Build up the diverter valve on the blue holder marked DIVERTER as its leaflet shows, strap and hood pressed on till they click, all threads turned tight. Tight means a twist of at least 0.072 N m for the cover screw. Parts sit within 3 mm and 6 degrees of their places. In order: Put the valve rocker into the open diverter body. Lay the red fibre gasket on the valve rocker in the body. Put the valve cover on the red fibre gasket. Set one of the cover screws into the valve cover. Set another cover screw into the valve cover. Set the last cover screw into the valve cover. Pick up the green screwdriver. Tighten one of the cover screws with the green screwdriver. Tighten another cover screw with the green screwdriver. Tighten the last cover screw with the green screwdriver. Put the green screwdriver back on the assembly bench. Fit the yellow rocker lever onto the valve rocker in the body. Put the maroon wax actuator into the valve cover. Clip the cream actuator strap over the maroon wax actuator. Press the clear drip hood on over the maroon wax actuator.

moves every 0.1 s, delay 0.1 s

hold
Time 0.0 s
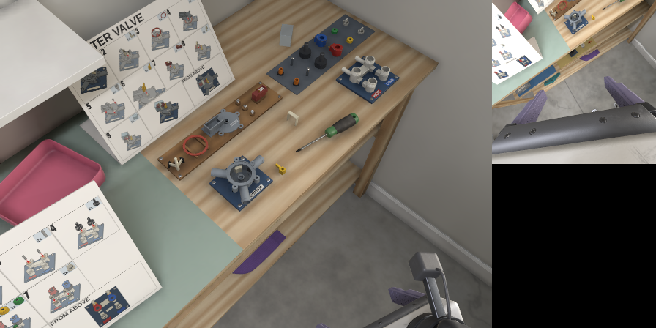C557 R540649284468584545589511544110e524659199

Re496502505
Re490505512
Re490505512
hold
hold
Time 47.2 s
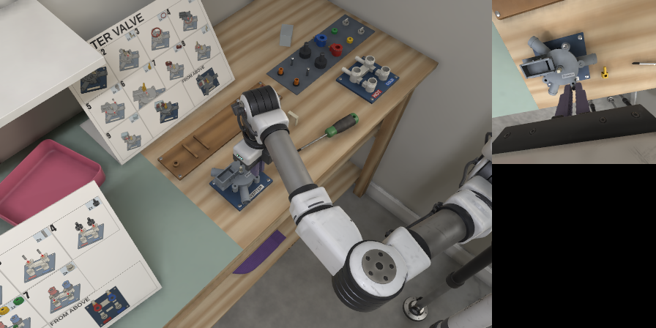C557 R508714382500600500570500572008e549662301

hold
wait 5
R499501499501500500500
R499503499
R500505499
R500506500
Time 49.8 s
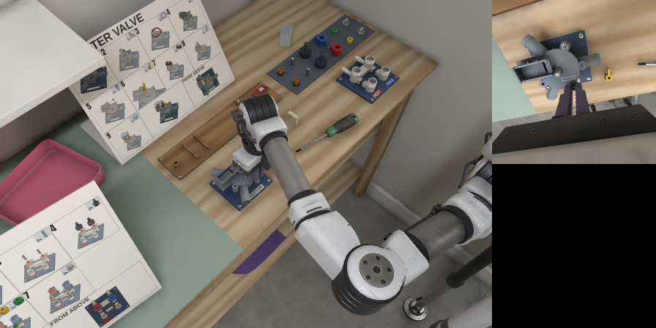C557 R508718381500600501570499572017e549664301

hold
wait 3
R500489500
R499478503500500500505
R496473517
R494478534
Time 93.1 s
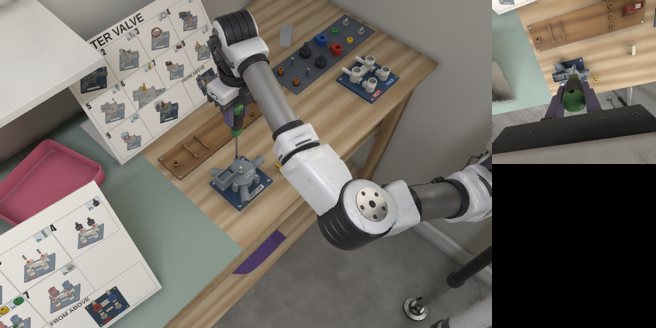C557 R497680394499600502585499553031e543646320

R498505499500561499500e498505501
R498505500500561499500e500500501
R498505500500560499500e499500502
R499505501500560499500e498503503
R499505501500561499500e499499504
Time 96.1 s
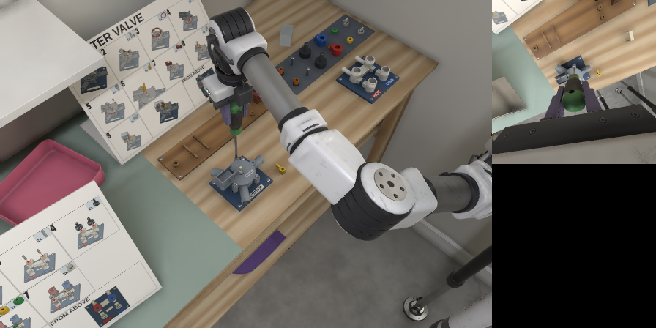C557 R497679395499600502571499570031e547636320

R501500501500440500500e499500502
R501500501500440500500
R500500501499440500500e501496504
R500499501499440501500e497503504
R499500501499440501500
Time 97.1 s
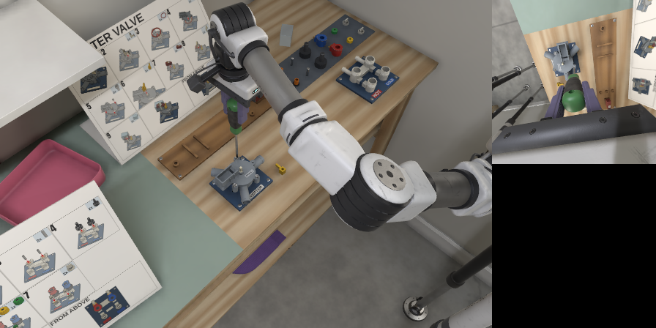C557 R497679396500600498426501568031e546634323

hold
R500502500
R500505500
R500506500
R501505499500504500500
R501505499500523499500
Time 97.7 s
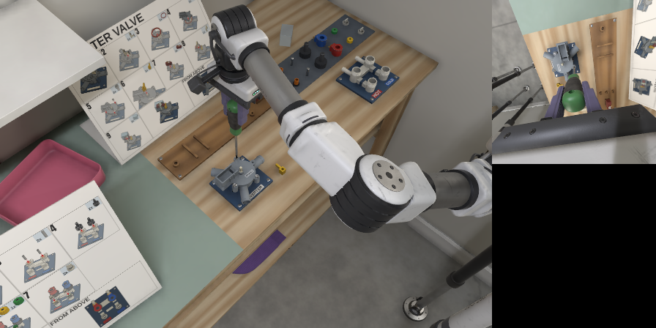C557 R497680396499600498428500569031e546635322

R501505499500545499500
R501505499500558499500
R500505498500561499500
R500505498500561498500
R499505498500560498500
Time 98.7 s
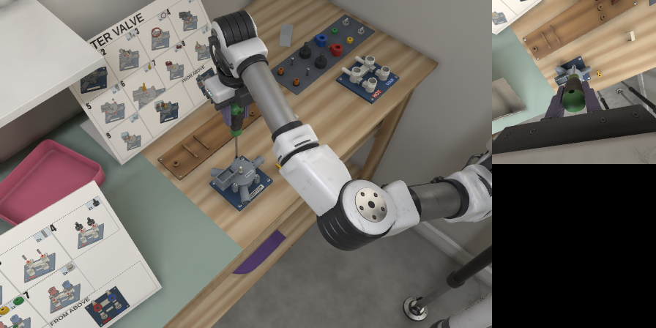C557 R497680394500600503594499534031e543646320

R498505500500561499500e497506503
R498505500500561499500e499501502
R498505500500561499500e500500501
R499505501500561499500e498503503
R498505502500561499500e499498505
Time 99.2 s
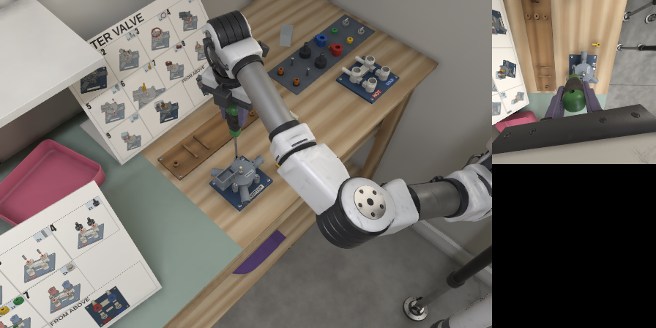C557 R496680394503600502574499433031e542646321

R499505502500560499500e499499504
R499505501501560499500e497505504
R500505502501561499500e499500503
R500505502501561499500e500499502
R500505502500561499500
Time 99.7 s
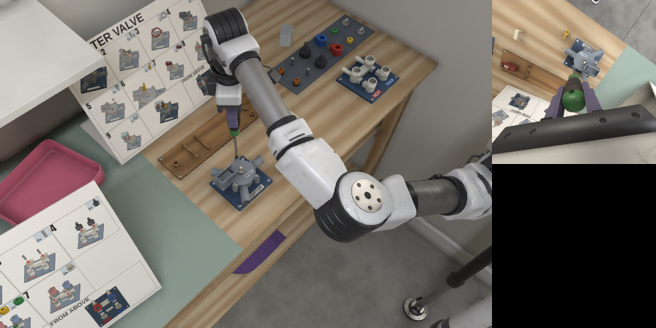C557 R496680395503600499475500403031e542645323

R500504502500557499500
R500500501501536499500
R500496500501510499500
R500495500500479500500
R500496500500455500500
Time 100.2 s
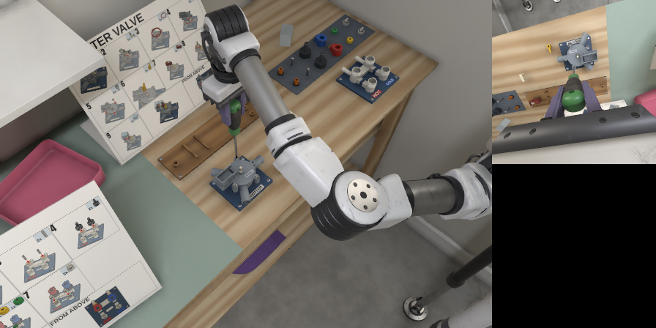C557 R496679395503600498439501421031e541646324

R500499499500443500500
R499500498500440500500
R500500498499440501500
R500500498499440500500
R501500499500441500500
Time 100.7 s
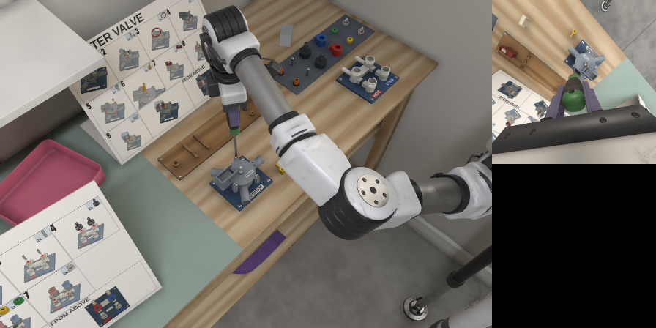C557 R496679395504600501539499408031e544641322

R501499499500440500500
R501500499499440500500
R501499499499440501500
R501500499499440501500e503496496
R502499500500440500500
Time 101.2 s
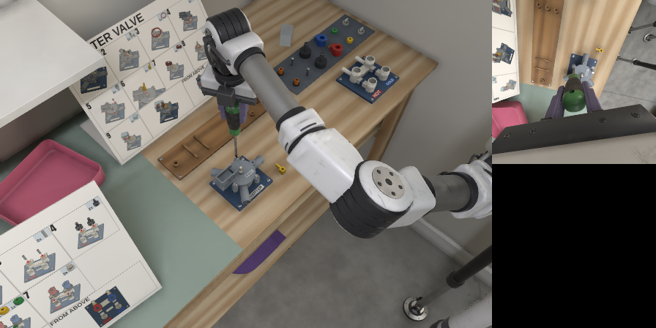C557 R496679394501600502600499492031e547636321

R501500501500441500500e499504498
R501500501499440501500e500502499
R501500501499440501500e500501500
R501500501499440500500e500499501
R501500501500440500500
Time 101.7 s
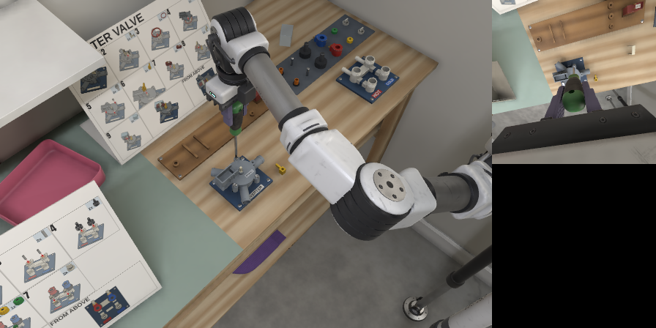C557 R497679395499600501554499584031e546636320

R500500501500440500500e501496502
R500499501499440501500e497504503
R500500502499440501500
R500500502499440500500e501495505
R500499501500444500500e498501504
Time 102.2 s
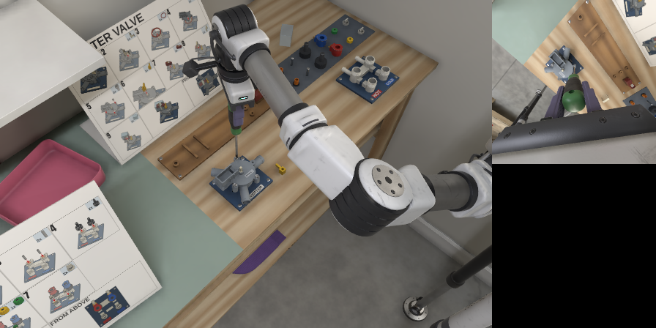C557 R497679396499600499451501587031e546635322

R500499500500464500500
hold
hold
R500500501500500500500
hold
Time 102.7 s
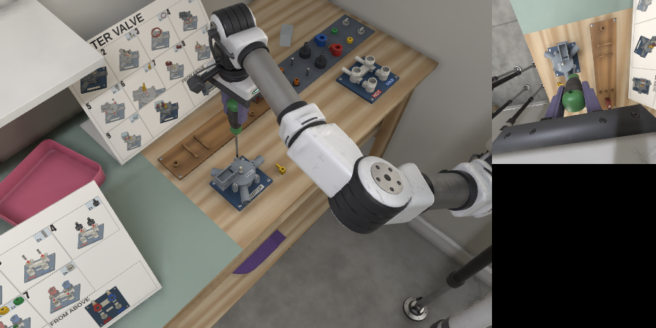C557 R497679396500600498426501568031e546635323

hold
R500503500
R500505500
R500507500
R501507500500504500500
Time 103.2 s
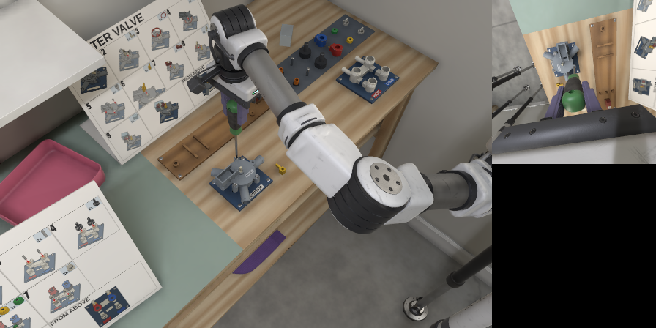C557 R496680396499600498426501568031e546636323

R501506499500524499500
R500506499500546499500
R500506498500557498500
R500506498500560499500e494520494
R500506498501561499500
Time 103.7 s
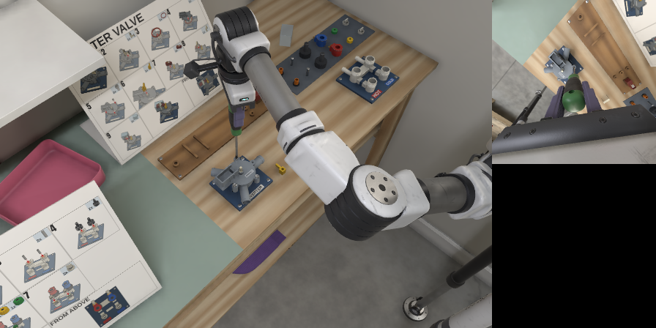C557 R497680395498600500492500600031e544641321

R500506498500561499500
R499506498500560499500
R499507499500560499500
R498507499500561498500e500503499
R498507499500561499500
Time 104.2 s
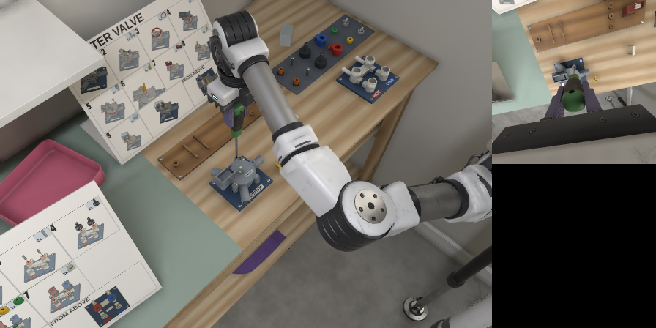C557 R497680394499600502585499553031e543646320

R498507499500560499500
R498507500500561499500e499501501
R498507500500561499500e499499502
R498507501500561499500e499502502
R498507501500561499500e499500504
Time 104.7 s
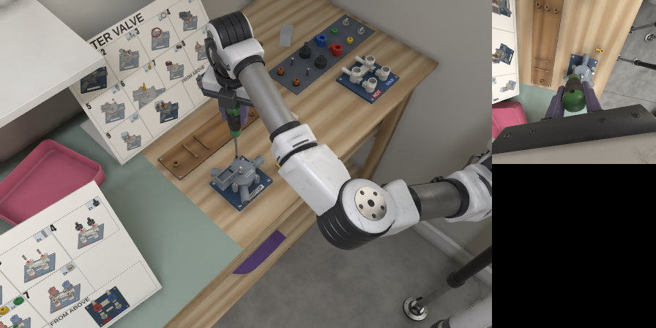C557 R496680394502600502587500450031e542646320

R498507501500561499500e498502504
R498507501500561499500e498502504
R499507501500558499500e499499503
R499507501500545499500e500499501
R500507501500531499500
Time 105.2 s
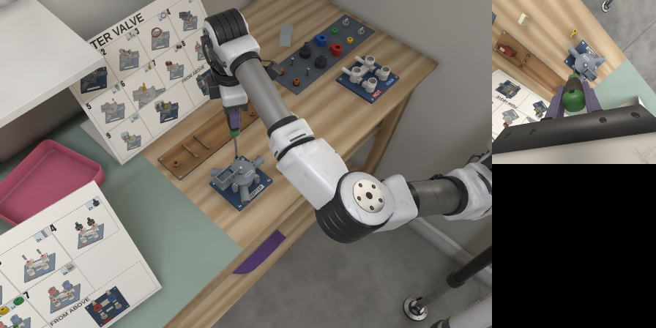C557 R496680395503600500507500400031e542645323

R499501500500492500500
hold
hold
hold
hold
R500488500
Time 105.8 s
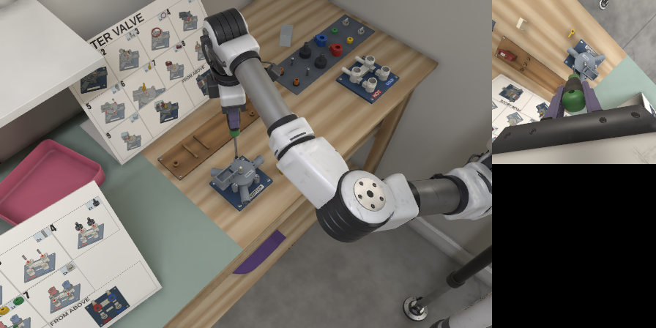C557 R496680395504600500514500401031e542644322

R500476500500498500500
R504473497500487500500
R507479494500473500500
R507488493500459501500
R505495495500449501500
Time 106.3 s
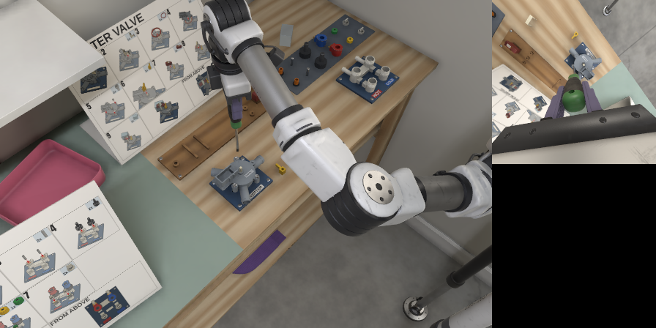C557 R497670393503600501539500408031e545637321

R503499497500445501500
R503500497501444501500
R503500496501444501500e507493492
R504500495501444500500e505498492
R504500496501444500500e502502493
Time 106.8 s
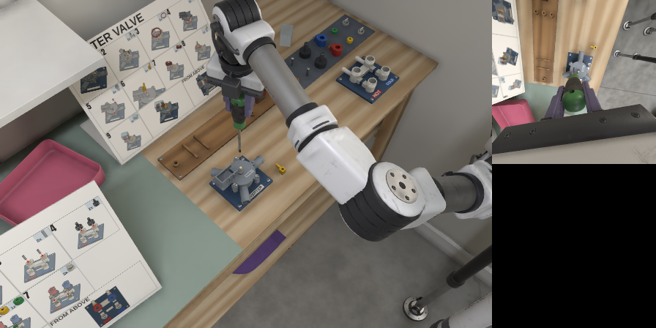C557 R499670391500600503599501483031e549633317

R504500496500444500500e503500494
R505501495500444500500e502501494
R505501494500444501500e503500494
R505501494500444501500e504497494
R505501495500444500500e503499495
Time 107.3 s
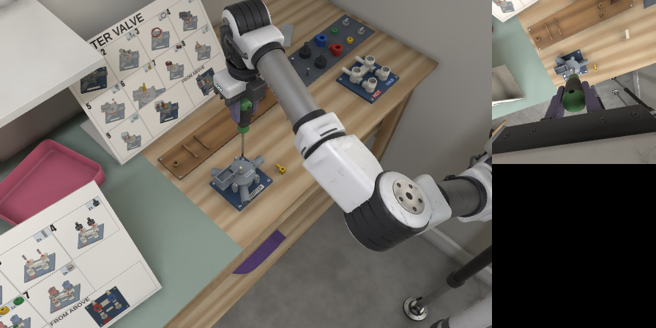C557 R502670389497600501567501574031e551632314

R506502495500444500500e500504496
R506502494500443500500e500504496
R505502495500443500500e500504496
R505501495500444500500e501501497
R505502495500444500500e503498497
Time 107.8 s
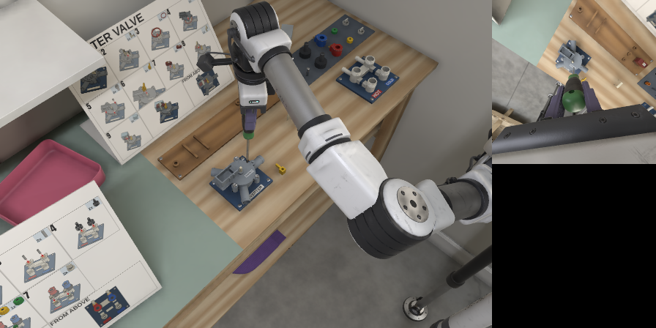C557 R504671386497600498471501596031e551634312

R505502496500444500500e502500496
R504502496500444501500e501501497
R504502496500445501500e500505496
R505503496501447500500e503500495
R505504496501454500500e503500494
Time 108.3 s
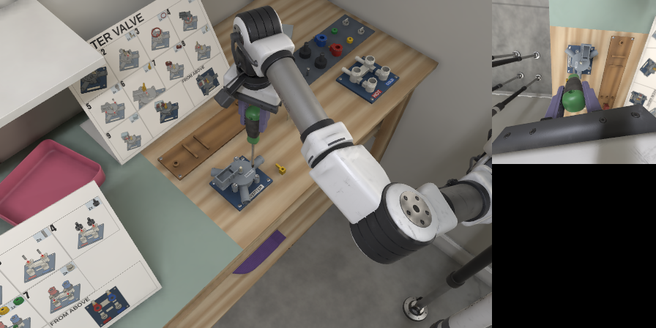C557 R507673384499600497404500528031e552634310

R505510496500471500500e502504493
R504515496e500509493
R502512498
hold
hold
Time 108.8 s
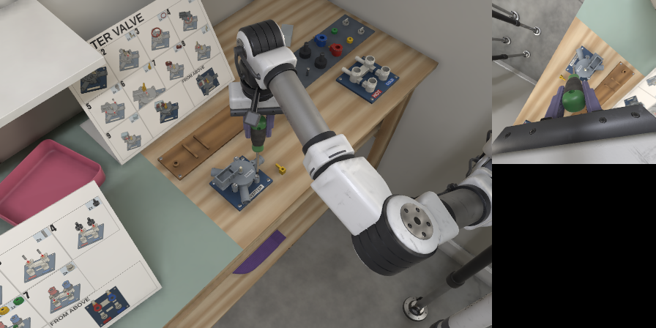C557 R509678382501600497400500493031e553637307

R500500500
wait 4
R499500500501499500500
R498502500
R498504500
R500505500
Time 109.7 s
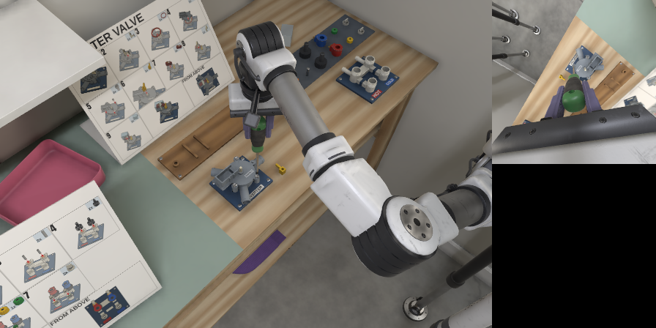C557 R508678382501600498400500492031e553637307

R501506500
R500506500
R500500500
R499500500
hold
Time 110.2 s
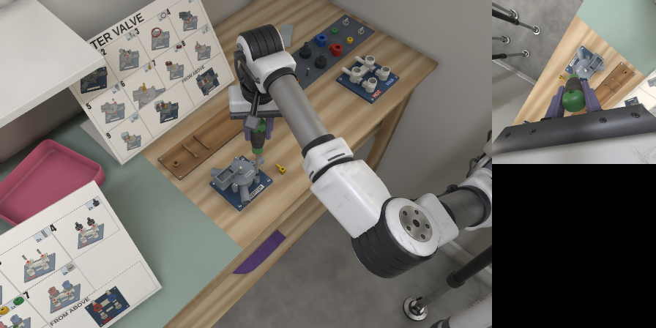C557 R508679382501600498400500493031e553637307

hold
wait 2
R499502501
R499504501500505500500
R500504501500525500500
R500505501501546500500
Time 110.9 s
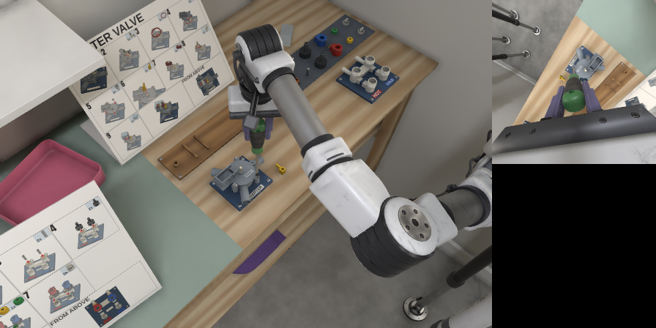C557 R508679382501600498400501499031e552638307

R501505500501557500500
R501505500501560500500
R500505500501560500500e499511495
R500505499501560500500e500508495
R500505499501561500500e502504494
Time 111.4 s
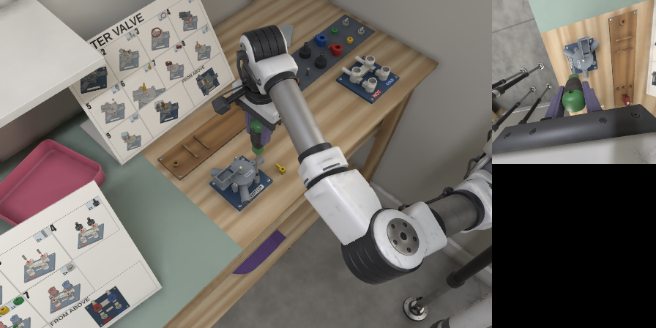C557 R509679382499600499446500584031e550644306

R500505499501561501500e503502494
R499504499501560501500
R499504499501560501500e501504496
R498504499501560500500e500504497
R498504499501560501500e501501497
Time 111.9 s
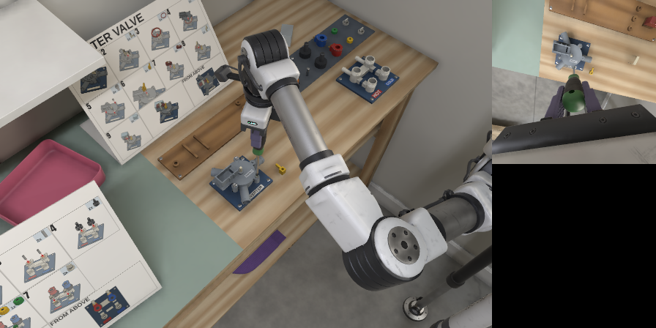C557 R509679381499600502549499587031e551645304

R498504500501560501500e501501498
R498504500501560501500e500503499
R497504500501560501500e500502499
R497504500501560501500e498505500
R497504501501560501500e500500500
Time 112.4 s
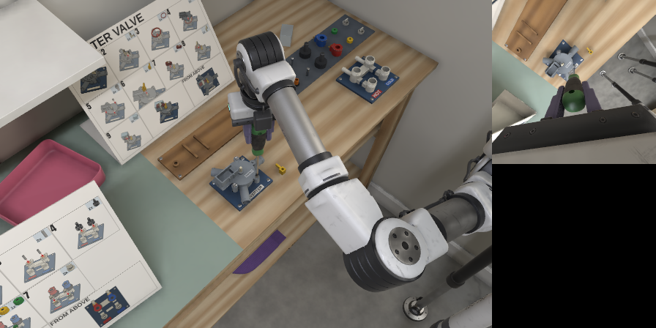C557 R508679381502600503600498498031e551646304

R498504501501561501500e498502502
R498504502501561501500e499499502
R498504502501560501500e499501501
R498504502501560501500e499500502
R498504502501560501500e499500502
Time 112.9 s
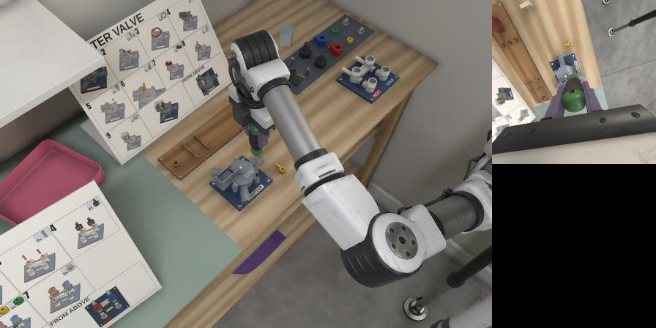C557 R508680381504600501545499411031e550645306

R499504502501560501500e498502502
R499504502501560501500e500498501
R499504502501560501500e499502500
R499504502501556501500e497509500
R499504502501537501500e497509500
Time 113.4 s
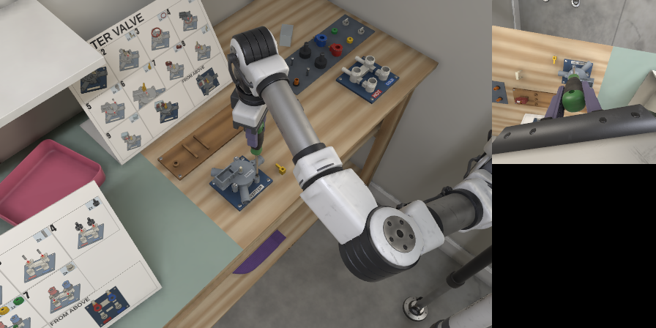C557 R508680382503600498444501417031e549645308

hold
R499504501501503501500
hold
hold
R499500501
R499496501501496501500
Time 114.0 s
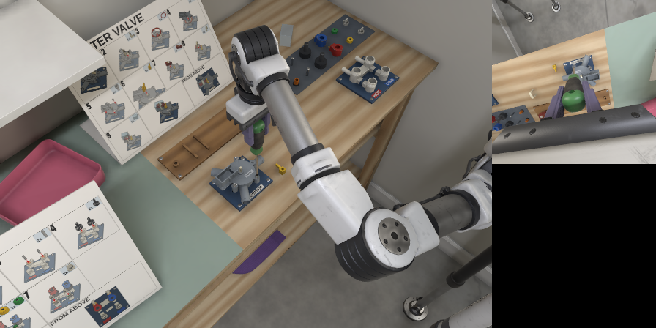C557 R508680382503600498426501432031e548646308

R499495500501476501500
R499496500501454501500
R500499498500442500500
R500500498500440500500e509481498
R500499498500440500500
